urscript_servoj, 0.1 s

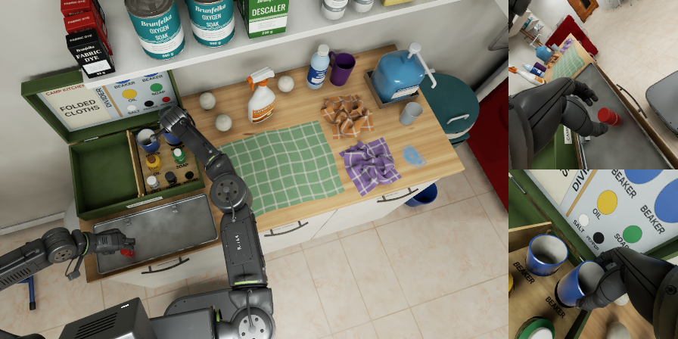R joints 89 6 -102 38 88 -46 17, 730 -40 1020, 0 0 -100, 94 33 0, 60, tips 13 3 105, 20 76 106, 5 75 105, -8 36 47, -18 35 43. L joints 94 70 -111 135 94 -42 -25, 347 147 999, 0 0 -100, -12 99 0, 42, tips 13 -12 105, 20 -66 105, 5 -66 105, -9 -34 55, -18 -33 50. Torso joints 789. Base. Camera 117 -214 2077, 36 -7 -93, -17 -98 1
servoj([1.5469, 0.0969, -1.7731, 0.6548, 1.5430, -0.7986, 0.3002]) # right
rq_move(65) # right
set_thumb([0.013, 0.003, 0.105]) # right
set_index([0.020, 0.076, 0.106]) # right
set_middle([0.005, 0.075, 0.105]) # right
set_ring([-0.008, 0.036, 0.047]) # right
set_little([-0.018, 0.035, 0.043]) # right
servoj([1.6384, 1.2195, -1.9322, 2.3499, 1.6363, -0.7382, -0.4407]) # left
rq_move(124) # left
set_thumb([0.013, -0.012, 0.105]) # left
set_index([0.020, -0.066, 0.105]) # left
set_middle([0.005, -0.066, 0.105]) # left
set_ring([-0.009, -0.034, 0.055]) # left
set_little([-0.018, -0.033, 0.050]) # left
set_torso([0.789])
set_base([0.000, 0.000, 0.0000])

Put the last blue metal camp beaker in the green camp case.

servoj([1.5418, 0.1018, -1.7761, 0.6644, 1.5363, -0.7921, 0.3088]) # right
rq_move(111) # right
set_thumb([0.014, 0.026, 0.104]) # right
set_index([0.019, 0.063, 0.106]) # right
set_middle([0.005, 0.062, 0.103]) # right
servoj([1.6245, 1.2164, -1.9392, 2.3470, 1.6185, -0.7262, -0.4388]) # left
set_little([-0.018, -0.033, 0.049]) # left
set_base([0.000, 0.000, -0.0001])
